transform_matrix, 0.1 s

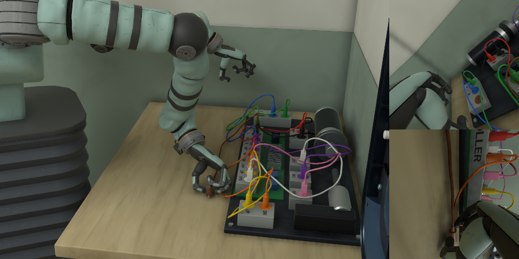R 401 -294 842, -34 -60 -72, 87 -49 0, 10, tips 14 23 90, 14 55 91, 5 36 62. L 624 50 984, 18 -7 -98, -95 25 -19, 29, tips 13 -11 91, 13 -68 91, 5 -36 62. Base. Camera -18 -1310 1484, 32 86 -40, 94 -35 1
right matrix: 0.352 0.871 -0.343 0.401 0.628 -0.492 -0.604 -0.294 -0.695 -0.003 -0.719 0.842; gripper: 0.010; thumb: 0.014 0.023 0.090; index: 0.014 0.055 0.091; middle: 0.005 0.036 0.062
left matrix: -0.258 -0.950 0.175 0.624 -0.966 0.249 -0.075 0.050 0.028 -0.189 -0.982 0.984; gripper: 0.029; thumb: 0.013 -0.011 0.091; index: 0.013 -0.068 0.091; middle: 0.005 -0.036 0.062
base: 0.000 0.000 0.000

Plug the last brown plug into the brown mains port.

right matrix: 0.351 0.871 -0.342 0.401 0.629 -0.490 -0.603 -0.294 -0.693 -0.004 -0.721 0.842; gripper: 0.008; thumb: 0.014 0.025 0.090; index: 0.014 0.052 0.092
left matrix: -0.258 -0.950 0.175 0.625 -0.966 0.249 -0.075 0.050 0.028 -0.188 -0.982 0.983; thumb: 0.013 -0.010 0.091; middle: 0.005 -0.037 0.062
